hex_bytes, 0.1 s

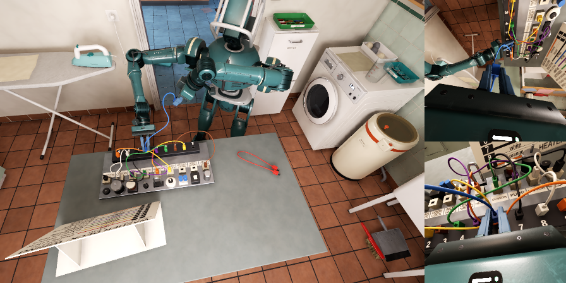R -282 888 552, 15 56 -82, -99 1 -17, 13. L -108 601 615, -55 83 10, -18 0 -98, 17. Base. Camera 968, 5 82 57, 100 -6 0

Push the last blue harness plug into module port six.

7E780A7D8800800800FFF800800800800800800FF4800800800
